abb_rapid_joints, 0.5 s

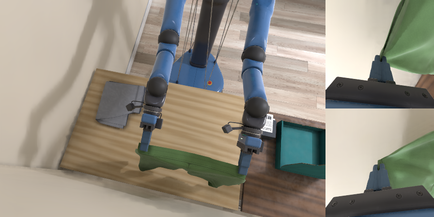R joints -5 80 38 -6 -49 -85, 948 -163 533, 94 0 -34, -34 0 -94, 3. L joints -2 79 40 -3 -50 93, 948 190 534, 94 0 -34, -34 0 -94, 3. Torso joints 632. Base. Camera 1038 -59 1280, -32 -9 -94, -23 97 -2
T_ROB_R: MoveAbsJ [-4.6,80.2,38.5,-5.6,-48.9,-84.8], vmax, fine, tool0;
T_ROB_R: g_MoveTo 3.2;
T_ROB_L: MoveAbsJ [-2.3,79.4,40.2,-2.9,-49.7,92.8], vmax, fine, tool0;
T_ROB_L: g_MoveTo 3.2;
Set_torso [631.9];
Set_base [0.0,0.0,0.0];

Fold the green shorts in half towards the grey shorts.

T_ROB_R: MoveAbsJ [-4.6,80.0,39.0,-5.7,-49.1,-84.8], vmax, fine, tool0;
T_ROB_R: g_MoveTo 0.0;
T_ROB_L: MoveAbsJ [-2.3,79.2,40.7,-3.0,-49.8,92.8], vmax, fine, tool0;
T_ROB_L: g_MoveTo 3.1;
Set_base [0.1,0.0,0.0];
